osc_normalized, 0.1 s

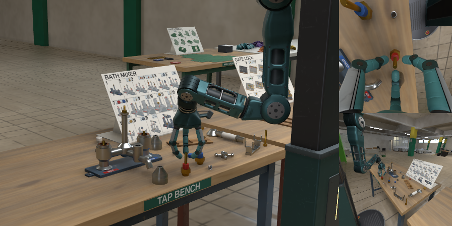R 308 112 938, 0 0 -100, -74 67 0, 35, tips 0 -26 152, 22 13 152, -22 13 153. Base. Camera -798 1283 1465, 69 -68 -24, -70 -71 1

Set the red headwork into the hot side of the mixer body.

[-0.002, -0.001, -0.062, 0.000, 0.000, 0.000, 0.53, 0.000, 0.000, 0.000, 0.000, 0.000, 0.000, 0.000, 0.000, 0.000, 0.000, 0.000, 0.000]
